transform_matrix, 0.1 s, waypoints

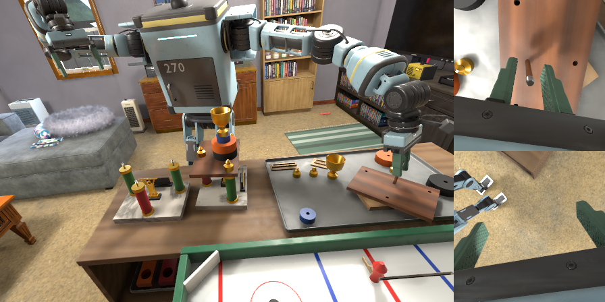R 362 -266 1200, 13 22 -97, 88 -47 1, 110. L 423 755 886, 14 16 -98, 75 -66 0, 30. Base. Camera 1020 423 1301, -82 -25 -52, -23 97 -10
right matrix: 0.450 0.884 0.129 0.362 0.855 -0.468 0.224 -0.266 0.259 0.009 -0.966 1.200; gripper: 0.110
left matrix: 0.645 0.752 0.138 0.423 0.735 -0.660 0.157 0.755 0.210 0.000 -0.978 0.886; gripper: 0.030
base: 0.000 0.000 0.000

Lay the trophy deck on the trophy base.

right matrix: 0.456 0.880 0.130 0.362 0.852 -0.474 0.220 -0.265 0.255 0.010 -0.967 1.200
left matrix: 0.637 0.760 0.132 0.423 0.743 -0.650 0.160 0.755 0.208 -0.004 -0.978 0.869
